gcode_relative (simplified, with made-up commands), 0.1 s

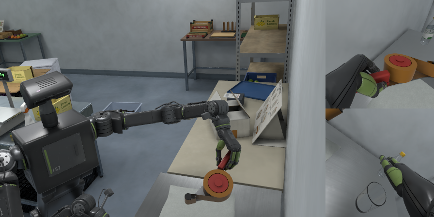R 570 1 1002, 28 13 -95, 86 40 31, 30, tips 55 104 74, 27 143 96, 5 153 102, -18 145 98, -40 123 85. L 567 434 1111, -5 -41 -91, -99 -8 10, 15, tips 17 -32 124, 15 -63 125, 3 -60 126, -12 -55 121, -26 -55 109. Base. Camera 1242 -335 1845, -72 55 -42, 63 77 -9

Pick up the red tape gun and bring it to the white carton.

T1 G91 G1 X0.4 Y0.1 Z0.0
T2 G91 G1 X5.8 Y-17.8 Z3.1 A-0.8 B-0.8 C-5.5 S0.6
T2 M100 (little) -1.6 -1.2 -0.4
